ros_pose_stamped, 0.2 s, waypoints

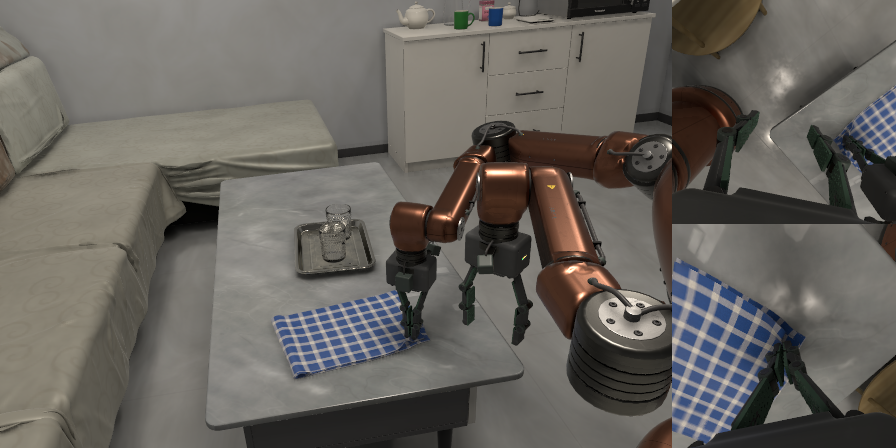R 660 -350 24, 0 0 -100, -80 60 0, 2. L 569 -144 168, 0 0 -100, 61 -79 0, 85. Camera 939 637 786, -12 -89 -43, -98 16 -7
right_pose: {position: {x: 0.6605, y: -0.3498, z: 0.0244}, orientation: {x: 0.445, y: -0.896, z: 0.000, w: 0.000}}
right_gripper: {position: 0.0020}
left_pose: {position: {x: 0.5686, y: -0.1441, z: 0.1677}, orientation: {x: -0.946, y: -0.323, z: 0.000, w: 0.002}}
left_gripper: {position: 0.0851}

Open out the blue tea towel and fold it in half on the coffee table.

right_pose: {position: {x: 0.6688, y: -0.3614, z: 0.0444}, orientation: {x: 0.445, y: -0.895, z: 0.001, w: 0.000}}
right_gripper: {position: 0.0001}
left_pose: {position: {x: 0.5753, y: -0.1655, z: 0.1577}, orientation: {x: -0.946, y: -0.323, z: 0.000, w: 0.002}}
